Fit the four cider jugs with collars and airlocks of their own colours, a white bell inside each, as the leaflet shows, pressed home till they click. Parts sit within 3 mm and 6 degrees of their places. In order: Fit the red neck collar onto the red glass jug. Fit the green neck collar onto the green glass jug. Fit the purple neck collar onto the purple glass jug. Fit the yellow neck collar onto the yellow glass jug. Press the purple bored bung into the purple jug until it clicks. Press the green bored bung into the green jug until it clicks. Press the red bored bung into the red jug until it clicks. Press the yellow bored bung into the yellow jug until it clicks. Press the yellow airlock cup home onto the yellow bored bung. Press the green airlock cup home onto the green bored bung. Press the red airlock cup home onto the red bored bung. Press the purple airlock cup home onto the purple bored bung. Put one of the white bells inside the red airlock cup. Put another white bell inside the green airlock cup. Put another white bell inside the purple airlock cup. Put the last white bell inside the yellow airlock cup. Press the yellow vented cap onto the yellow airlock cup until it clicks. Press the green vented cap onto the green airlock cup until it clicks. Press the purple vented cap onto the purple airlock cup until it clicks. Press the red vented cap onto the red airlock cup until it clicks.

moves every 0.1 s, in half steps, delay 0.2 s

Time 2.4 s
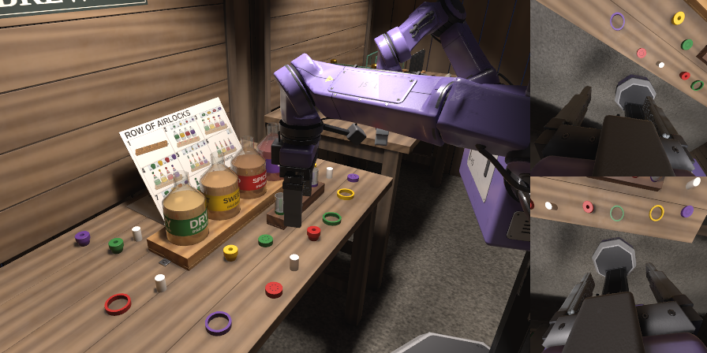C528 R575597487500600500526500597094e628532551 L515595399500600500526500597094e577540342

hold
R500496500 L500494500
R500484500e500484500 L500482500e500484500
R500464500e500466500 L500464500e500466500
R500444500e503448499 L500446500e502448501
R500432500e504440497 L502432501e502438501
R502432501e503438499 L502432501e502438501
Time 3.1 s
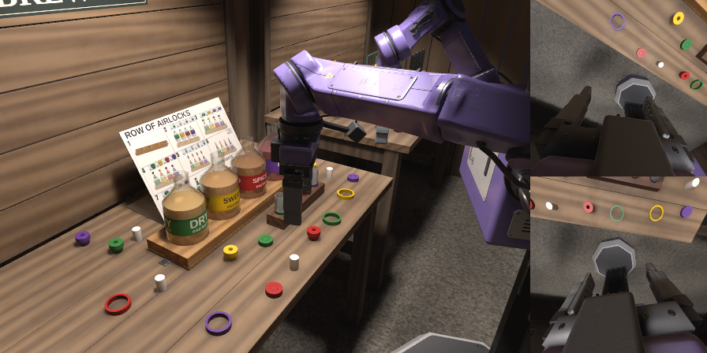C528 R575595487500600500526500597094e628529551 L515592399500600500526500597094e577537342

R500434500e503438499 L500434500e502438501
R500438500e500440500 L500438500e500438500
R500438500e500438500 L500440500e500438500
R500438500e500438500 L500438500e500438500
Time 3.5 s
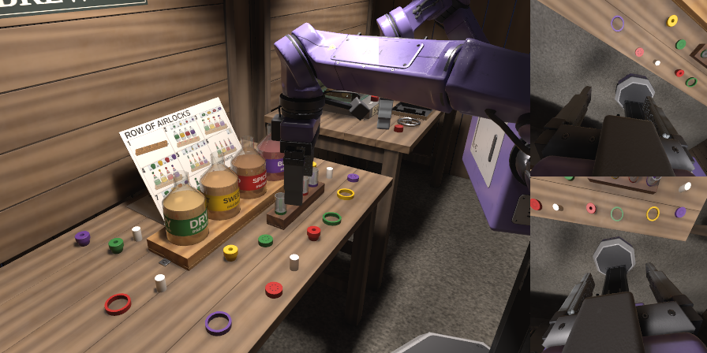C528 R575585487500600500526500597094e629519551 L515582399500600500526500597094e577528342

R500444500e499440502 L500444500e498440499
R500456500e496446503 L500456500e497448496
hold
hold
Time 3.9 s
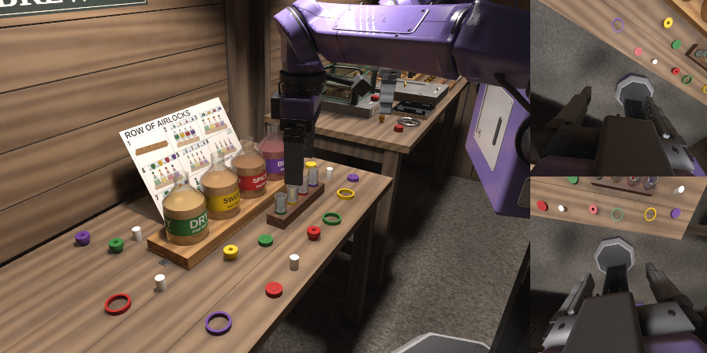C528 R575575487500600500526500597094e628510551 L515573399500600500526500597094e577519342

hold
hold
hold
B502500499
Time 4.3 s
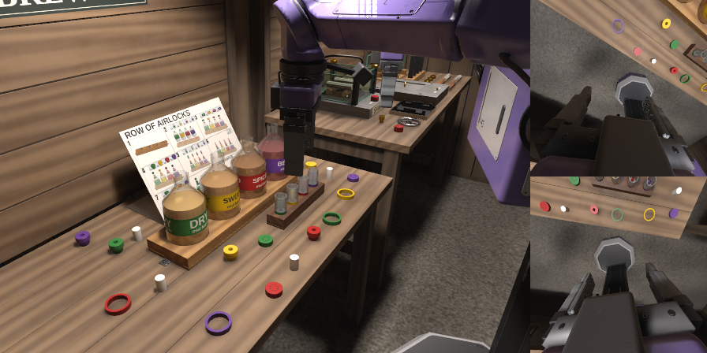C528 R575573487500600500526500597094e628508551 L515571399500600500526500597094e577516342

B510500496
R500500500 B523500490
B538499484
B550499478
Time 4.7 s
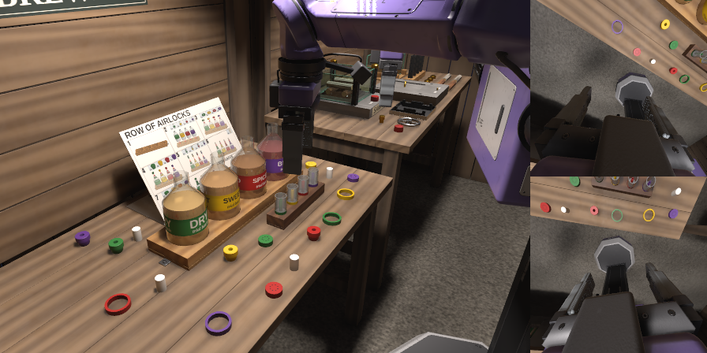C528 R573573488499600500527500596094e626508552 L512570400499600500527500596094e572516343

R490504506 B560499475
B565498473
L499500502 B568498471
B567498472
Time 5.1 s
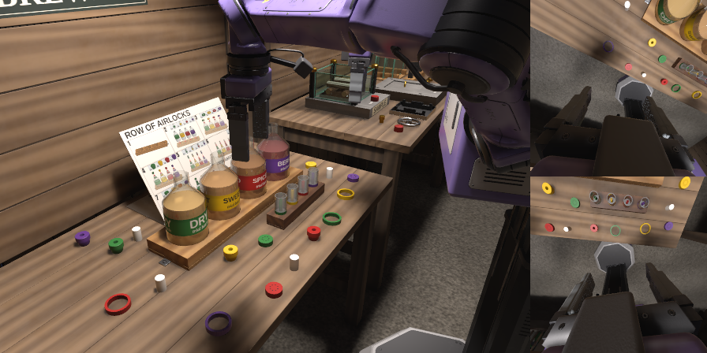C528 R554573500500600500533500594094e612508560 L487571417500600500533500594094e545516355

B563499476
B555499477
B544499481
L507496495 B532499486
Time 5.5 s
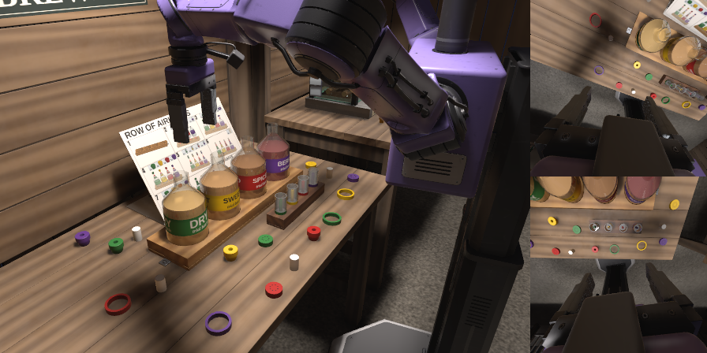C528 R534574515500600500540500592094e597508570 L462572436500600500540500592094e515516371

B517500493
hold
L507496495
hold
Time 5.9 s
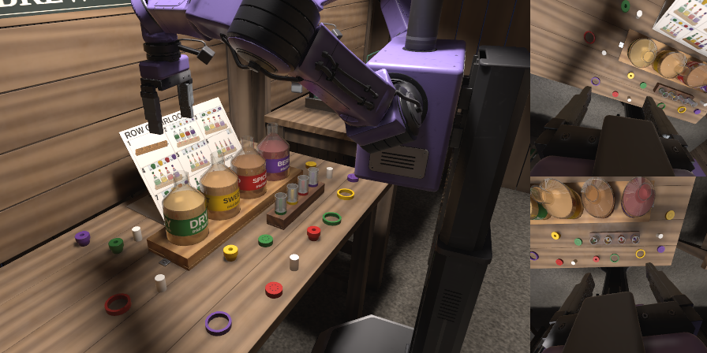C528 R527574520500600500542500591094e592508574 L453572444500600500542500591094e505516376

hold
hold
hold
hold
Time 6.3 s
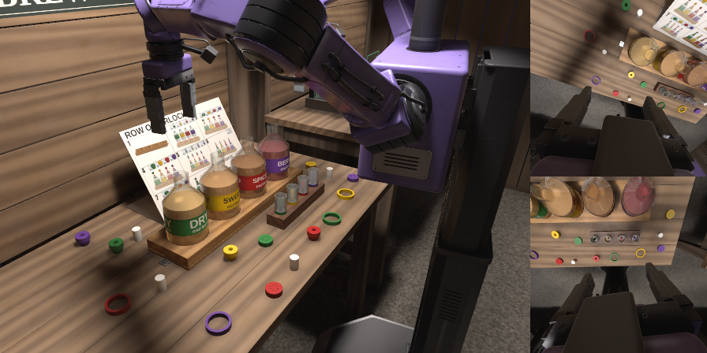C528 R528573520500600500542500591094e592508573 L454571443500600500542500591094e505516376

hold
L493514492
L482534488500500500484
L465566476
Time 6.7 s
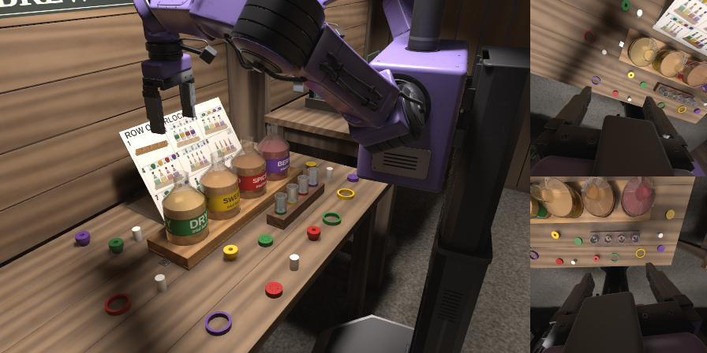C528 R529573520500600500542500591094e592508573 L454572443500600500542500591089e505516376

L453594465
L445614455500498500500e470556483
L439626453
L438630452
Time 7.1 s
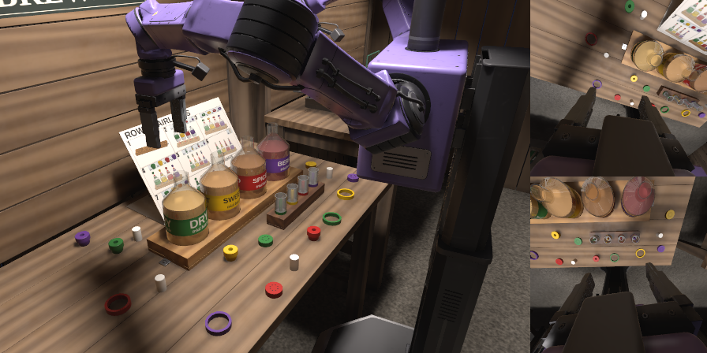C528 R528573520500600500542500591094e592508573 L448583439500600500542500591078e502521375

L438632452
L438632452
L438632452499498502500e469558506
L438630452
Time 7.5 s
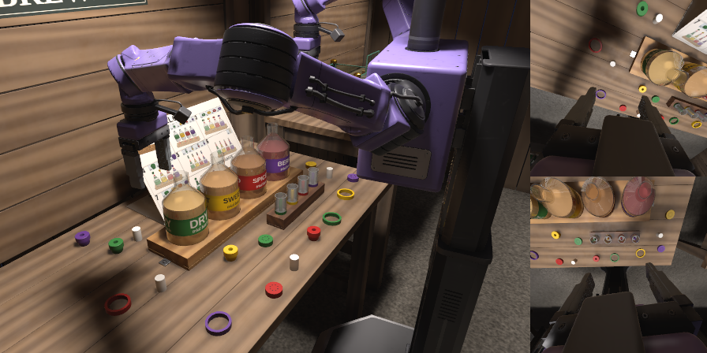C528 R528573520500600500542500591094e592508573 L439602432501600500541500591078e497530374

L438630452
L438632452501498503500
L437632453
L438632452
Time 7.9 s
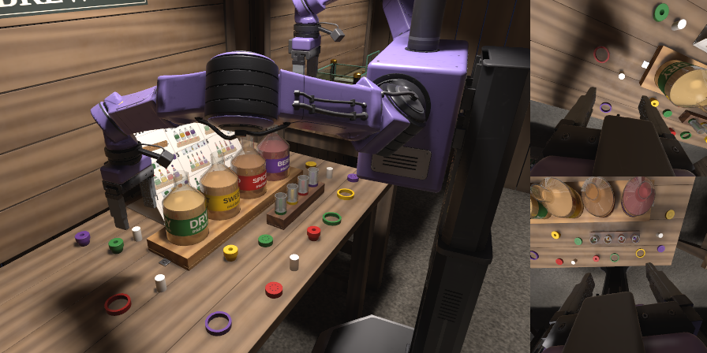C528 R528573520500600500542500591094e592508573 L429624424501600500541500591078e492538377

L438630454501498503500e464574540
L444628457e465582542
L451622464
L466604474
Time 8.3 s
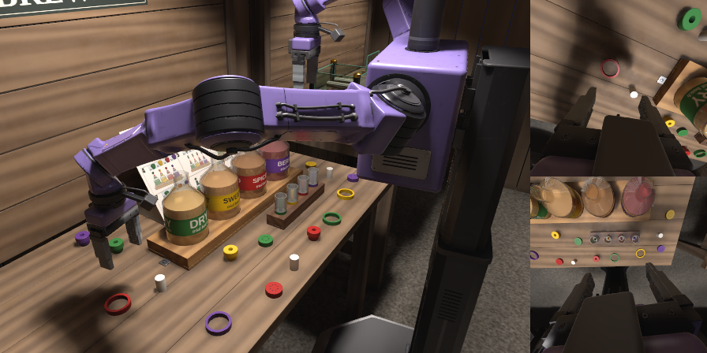C528 R528573520500600500542500591094e592508573 L420643417500600500540500592078e487548382

L479580484
L490550494
L494528499
L497512501
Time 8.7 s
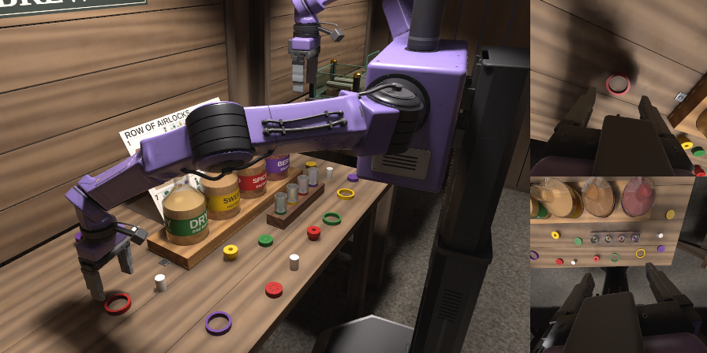C528 R528573520500600500542500591094e592508573 L417655414500600500540500592078e484557388

hold
hold
hold
hold
hold
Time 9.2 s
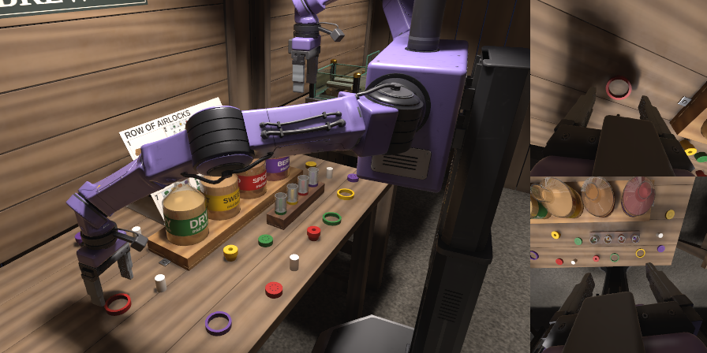C528 R528573520500600500542500591094e592508573 L416656414499600500540500592078e484558388

hold
L500512500
L502526501
L503546499
L503560499
L500558500
L500550500
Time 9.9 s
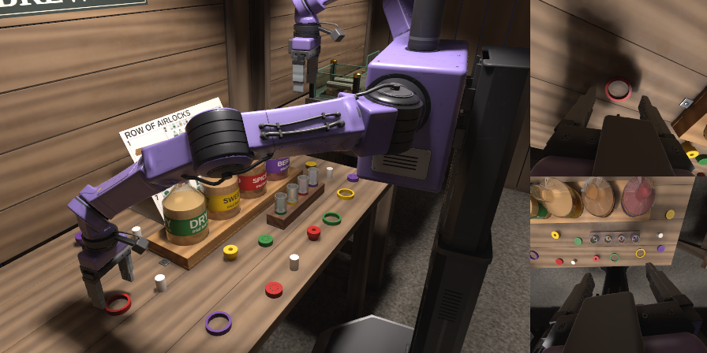C528 R528573520500600500542500591094e592508573 L417660414500600500540500592078e483561390

L501532503500500500500
L502518501
hold
hold
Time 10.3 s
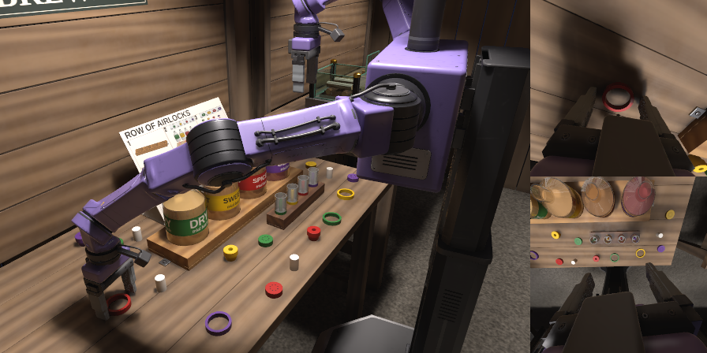C528 R528573520500600500542500591094e592508573 L417667414500600500539500592078e483565393

hold
L500500500500500500460
L500500500500500500460
L500498500500500500460
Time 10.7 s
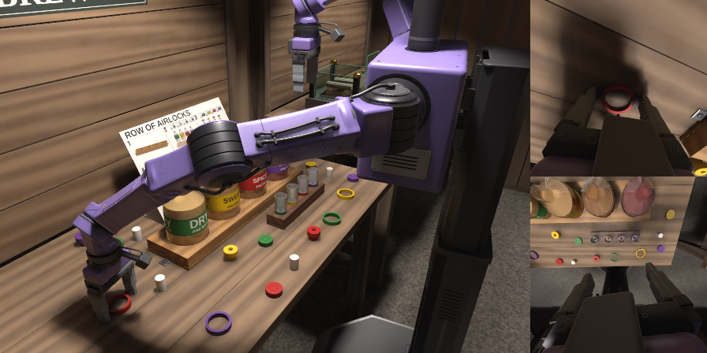C528 R528573520500600500542500591094e592508573 L417668414500600500540500592076e483566393

L500498500500500500490
L500498500500500500490
L501500498500500500490
hold
hold
L500500500
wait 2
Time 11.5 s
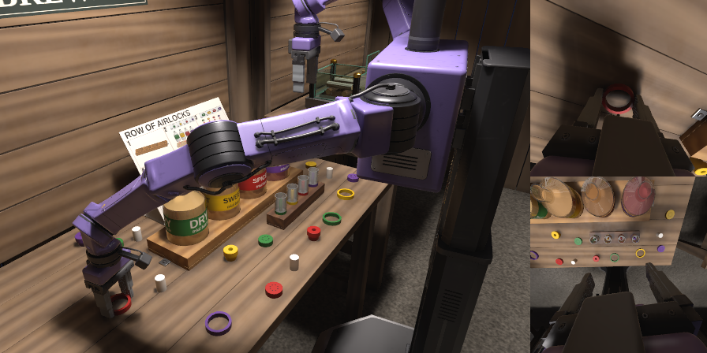C528 R528573520500600500542500591094e592508573 L417668414500600500540500592054e483566393

R501518494 L502488501
R503540486500500500484 L504474505
R505580475500502500500 L513446514
R506610464500504500500e447514496 L524418527e509436464
R506634460e429518492 L537394541e515420456
R506644456499504502500e416524486 L545376550e521414454
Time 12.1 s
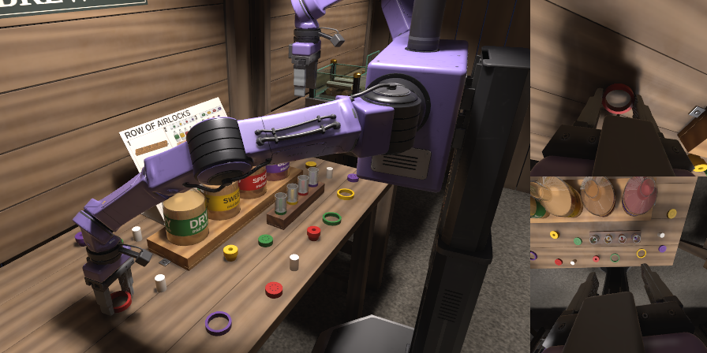C528 R529582517500600501543499590078e588509573 L418662416499600500539500592054e483560390

R509650455499504502500e409524479 L549366555e523414458
R515652453499504502500e405528470 L553362557e527416464
R519652453499506502500e401532461 L555362558e527422472
R526650453e400536453 L557364562e528426479
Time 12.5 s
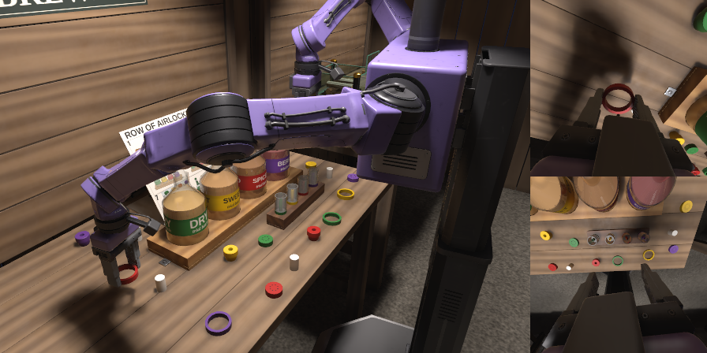C528 R529604511500600501545499589078e575512570 L425644424499600500539500592054e487548383

R536648456497504501500e401540447 L560368570e525432489
R549644457497504501500e403542439 L562374578e521434500
R565638461497504501500e406546434 L565384589e517438514
R578632463497506501500e410550427 L569394598e512438527
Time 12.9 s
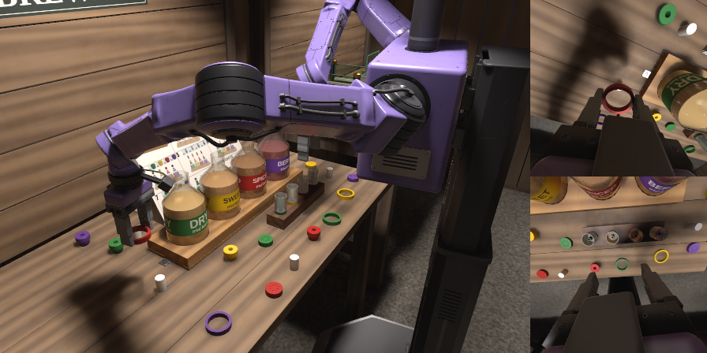C528 R533623505500600501547499588078e560517563 L432626432499600500540500592054e491537381

R582628468e415562427 L573408607e509442542
R576620474500504500500e421574436 L577420616e505444553
R556602481e436576451 L578434623e502448565
R536578488500502500500e454566468 L578446628e501452576
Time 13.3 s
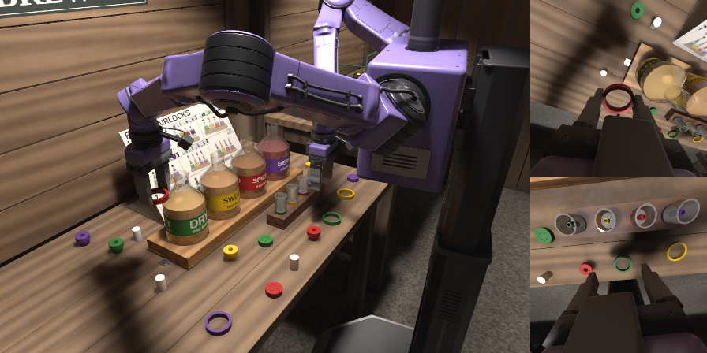C528 R543643499500600500549500587078e547526552 L442611446499600500540500592054e492528385

R519550495 L577458632e498458586
L578468635501498498500e499464593
L579478638e501470601
L578486640e502478607
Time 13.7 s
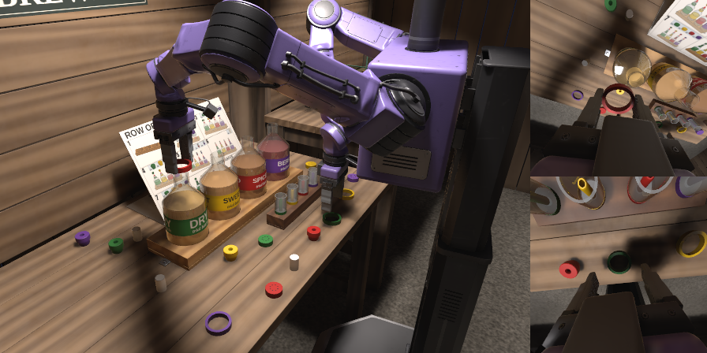C528 R549656498500600500550500587078e541534548 L454602467500600500539500592054e492521397

L577494641e506484613
L577498641e508492617
L577502641e512498619
L575504640e518504620
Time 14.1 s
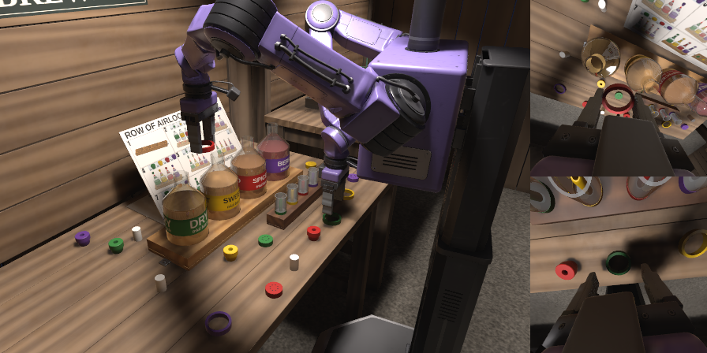C528 R550656498500600500550500587078e541534548 L466600488500600500539500592054e493518414

L575506640e521512622
L575508640e528520623
L572514634e531528618
L568518625e533532610
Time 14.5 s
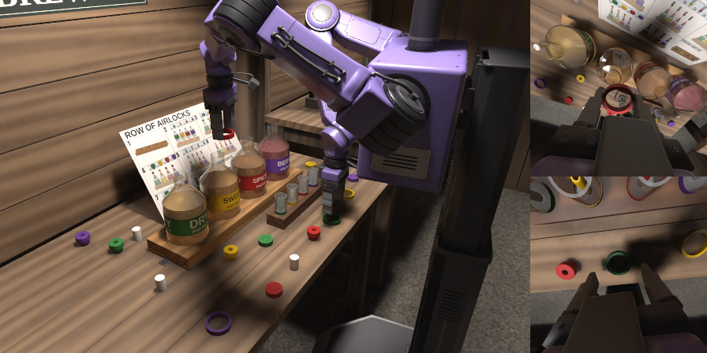C528 R550656498500600500550500587078e541534548 L475601506500600500539500592054e496519432

L553524598e528532589
L538526572e520530564
L521522541
L508516518
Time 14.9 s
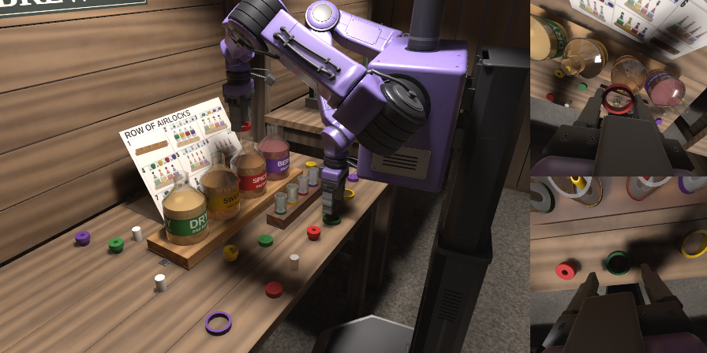C528 R550656498500600500550500587078e541534548 L486604526500600500539500592054e500524447

hold
L499504502
hold
hold
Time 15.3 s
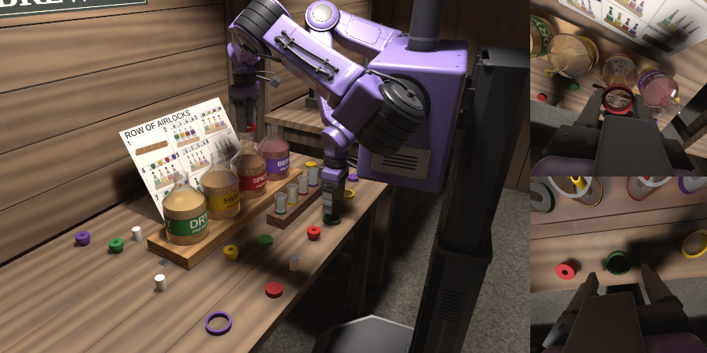C528 R549656498500600500550500587078e541534548 L487606528500600500539500592054e501525449

L500500500
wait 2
L501514498
L501530498
L501552498
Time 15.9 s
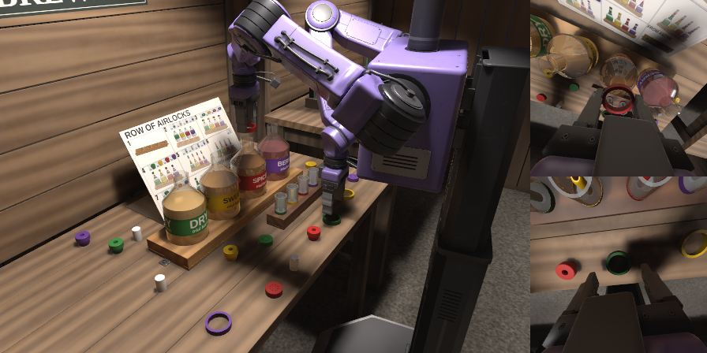C528 R550656498500600500550500587078e541534548 L487606528500600500539500592054e501525449

L500566500
L500570500
L500566500
L500556500
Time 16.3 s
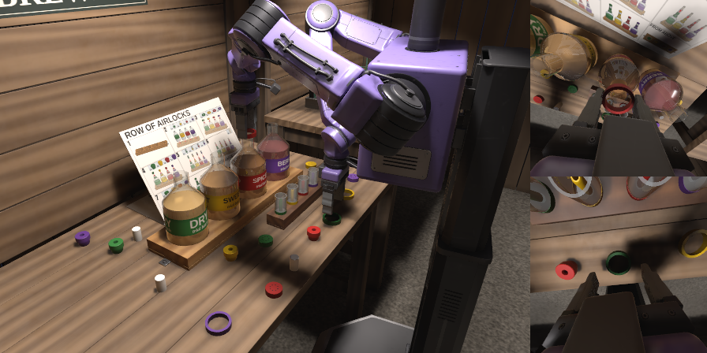C528 R550656498500600500550500587078e541534548 L487613528500600500539500592054e500529451

L500542500
L500528500e494518503
hold
hold
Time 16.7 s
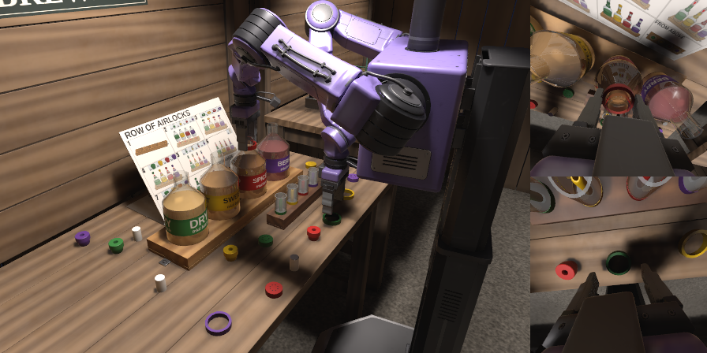C528 R549656498500600500550500587078e541534548 L487622528500600500539500592054e499532453

L500502500
hold
hold
R500512500 L500502500500500500520
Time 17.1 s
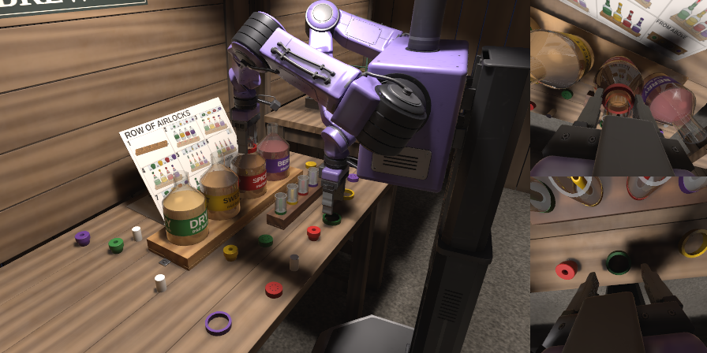C528 R550656498500600500550500587078e541534548 L487623528500600500539500592054e499533452

R498526499
R498548499
R497562501 L500498500
R499560502 L500490500
R499550502 L500478500
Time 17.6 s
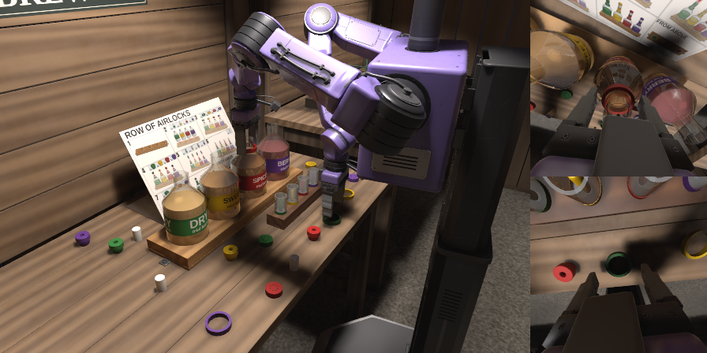C528 R549661497500600500550500587078e539539547 L487623528500600500539500592074e499533452

R500532500 L500460500
R500518500499500502460 L501448498
R501508498500500500460 L501446498
R500502500500500500460 L501454498
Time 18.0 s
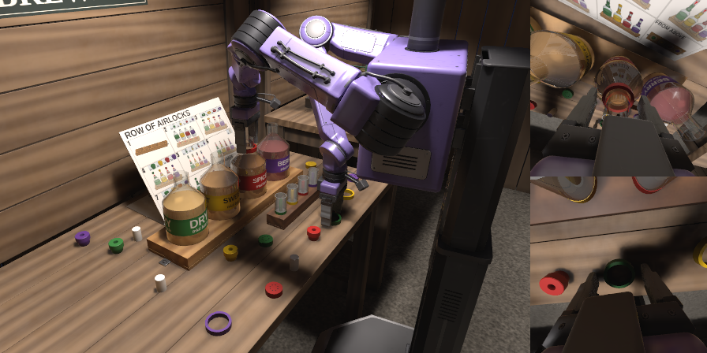C528 R549668498500600500550500587069e537545546 L487619528500600500539500592074e499531451

R500500500500500500490 L500470500
R500500500500500500490
R500500500500500500490
hold
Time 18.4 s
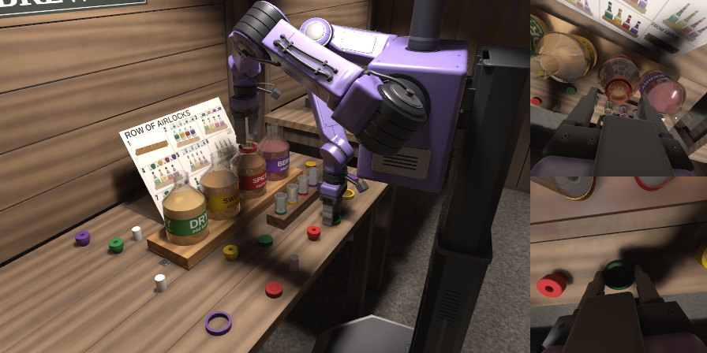C528 R549668498500600500550500587054e537545546 L487613528500600500539500592074e500528450

L500498500
hold
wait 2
R499490502 L493488487
R496474503 L485472473
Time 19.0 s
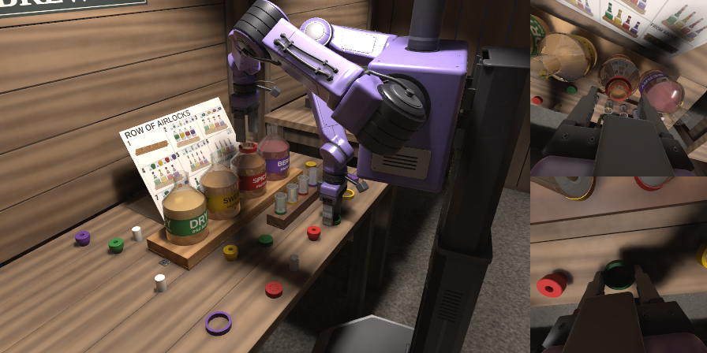C528 R549668498500600500550500587054e537545546 L487612528500600500539500592074e500527450

R486446513500502500500 L469450444500498500500e482466442
R475420525500506500500 L454432417500496500500e479454418
R462396539500510500500 L444420395500494500500e478448396
R451382546500512500500e576384553 L436416384500492500500e484448388
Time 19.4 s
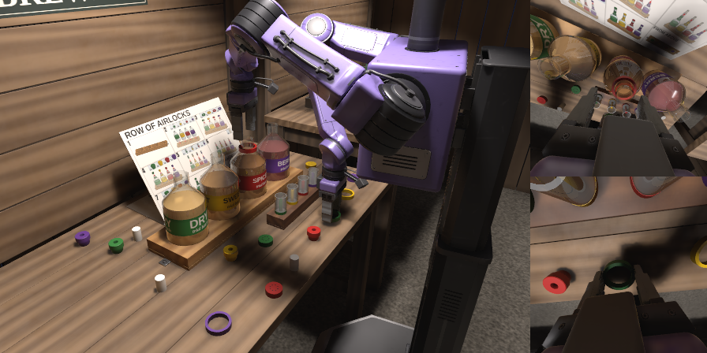C528 R548662499500600500551500586054e539539548 L484607522500600500538500592074e498523444

R444374551500512500500e591392562 L436414380498492499500e489452384
R436372554500512500500e599408569 L435418382498492499500e495460390
R428374556500512500500e598430571 L445430396e498470405
R419380555500514500500e592450565 L456446418498496499500e501480425
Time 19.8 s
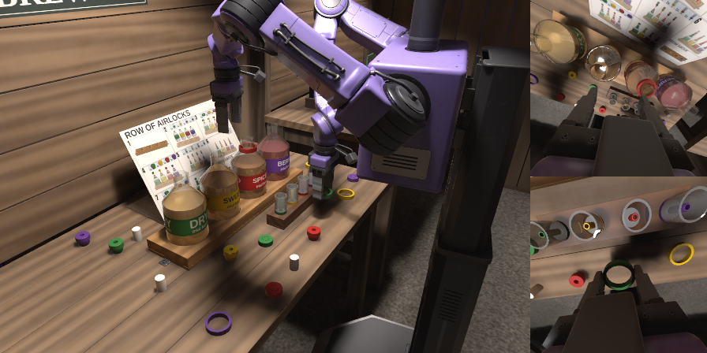C528 R540644506499600500556500583054e551523556 L474595505500600501534499594074e496516427

R409386557500514500500e579468555 L472466448
R405396555498514499500e563480544
R415412549e544490532
R433432538e529494518 L497498496
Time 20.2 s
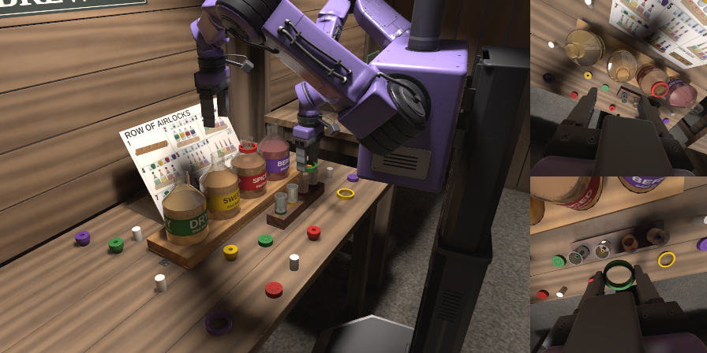C528 R526625515499600500562500578054e564516565 L469588494500600500533500594074e496513418

R457456524500504500500e515498511
Re507500504
hold
hold
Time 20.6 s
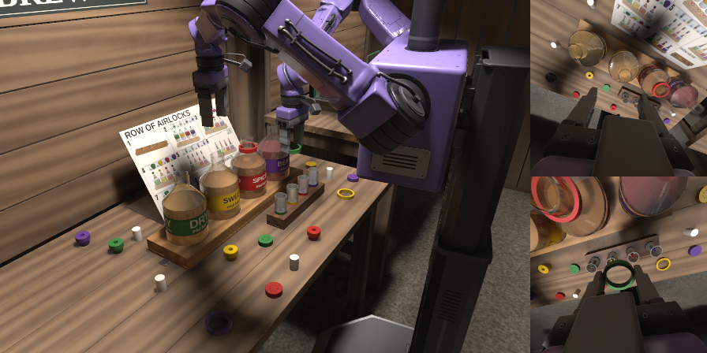C528 R519618519500600500564500577054e568515568 L468588494500600500533500594074e496513417

hold
hold
B500500503
R500500500 B498500513
B497500528
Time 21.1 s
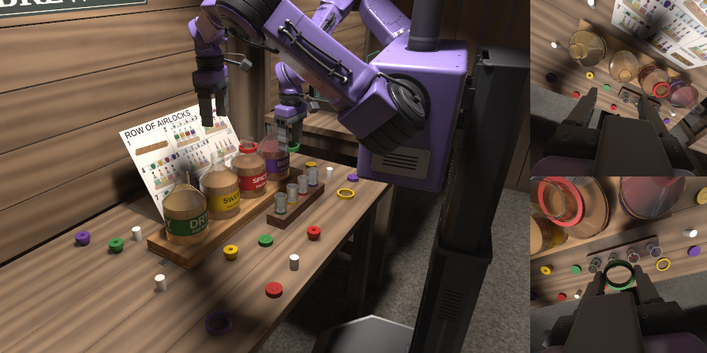C528 R519618519499600500564500577054e568515568 L468588494500600500533500595074e496513417

R499500497 L500500496 B495500544
B493500556
B491500567
B491499575
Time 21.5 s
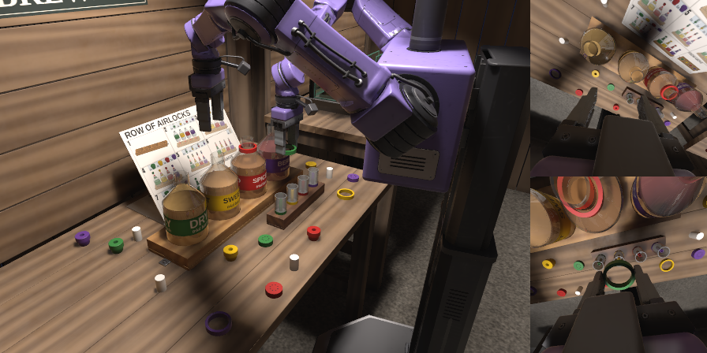C528 R514618509500600500554500584054e559515564 L467588477500600500521500598074e503513407

R501500498 L501498498 B491499581
B490499582
B490499581
B490499577
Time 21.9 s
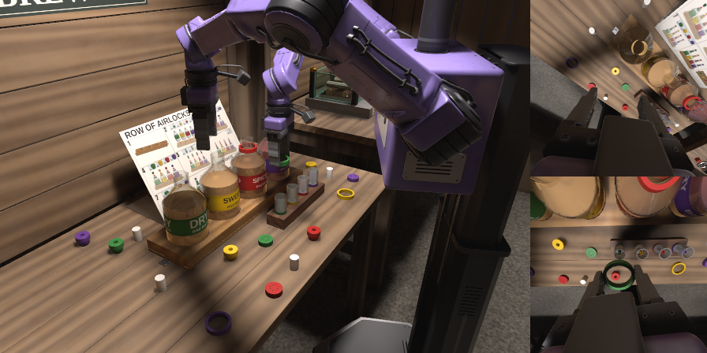C528 R509618491500600500537500593054e540515553 L469588451500600500502500600074e520513387

B491499570
B493500559
B495500547
B496500532
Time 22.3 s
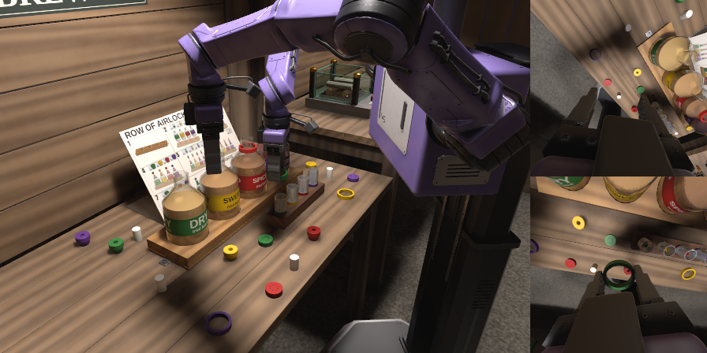C528 R508618472500600500518500598054e527515539 L477588425500600500482500598074e539513372

R498500503 L498500503 B497500518
L500500504
hold
R501500503
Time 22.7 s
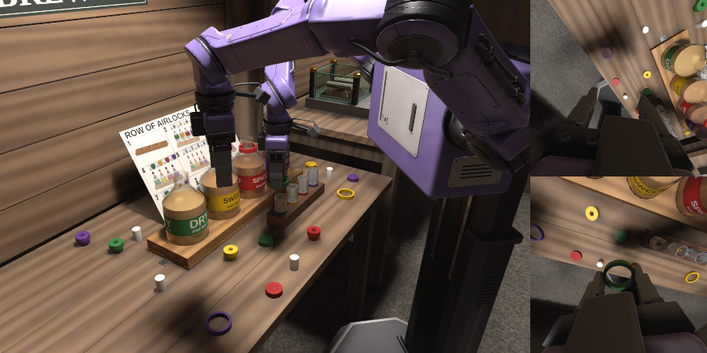C528 R508618466500600500512500599054e523515534 L480588417500600500476500597074e545513369

L499500502
hold
hold
R487490499 L500516496
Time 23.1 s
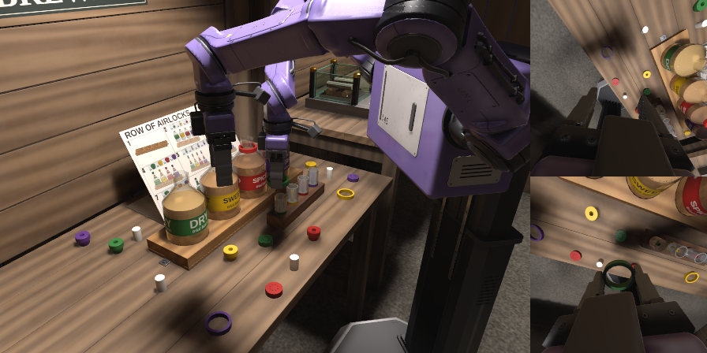C528 R508618467500600500512500599054e523515534 L480588418500600500476500597074e545513369

R470478501 L500536488500500500504
R436460501 L498570478
R408448501e498508512 L496600470e480538478
R387438501e493512508 L497622464e474548476
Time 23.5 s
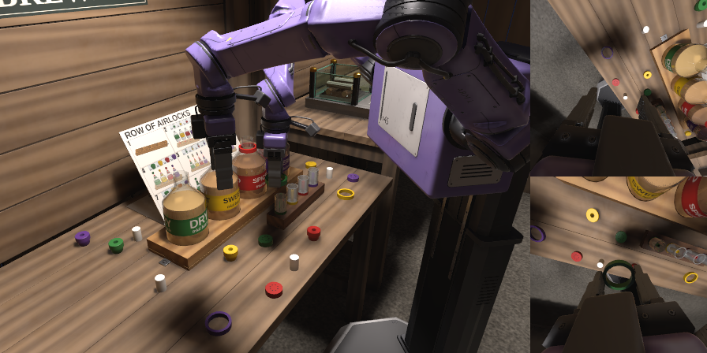C528 R505616467500600499512501599054e523515535 L480591417500600500476500597074e544515368

R375434502e488516500 L496636461500502500500e471556477
R372434504e485516489 L496640461e470558479
R367434504e481518480 L496642459e470562483
R366440506e477520471 L495640460e471566486
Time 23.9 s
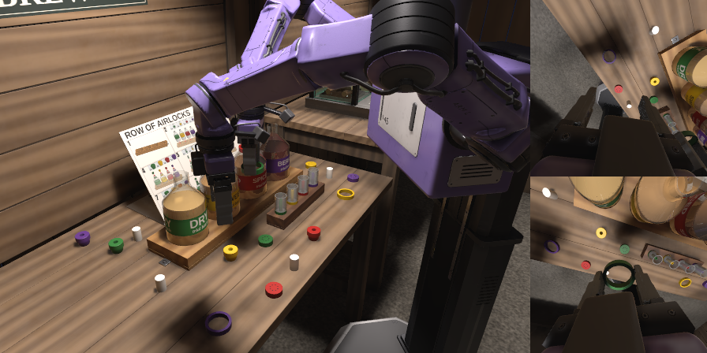C528 R485605467500600500512500599054e522517536 L479613411501600500477500597078e540522365

R364448506e473526462 L493640459e469570490
R364462506e468534455 L488638459e469576494
R366482510e462544449 L484638459499502502500e469580499
R378512514502500501500e460556448 L479632463e470582504
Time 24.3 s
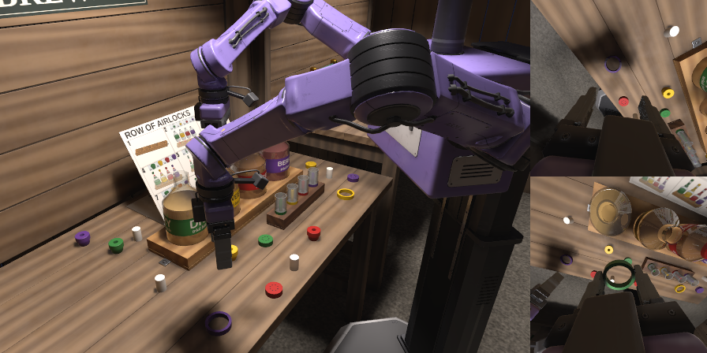C528 R467598468500600500512500599054e518521531 L478631406501600500477500597078e536532364

R394538514 L480624470e472582509
R422552512 L486602481
R452552508 L491576491
R477538503 L496546495
